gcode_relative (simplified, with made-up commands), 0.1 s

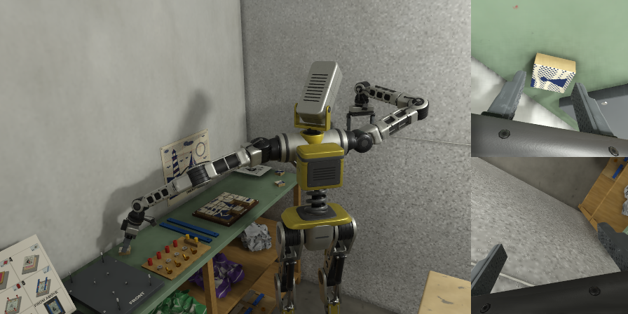R 313 -344 369, 0 0 -100, 0 100 0, 110. L -5 848 34, -3 46 -89, -100 -8 0, 56. Base. Camera -1419 471 920, 93 -9 -35, -11 -99 -6

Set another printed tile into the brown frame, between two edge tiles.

T2 G91 G1 X-0.3 Y-0.4 Z-2.3
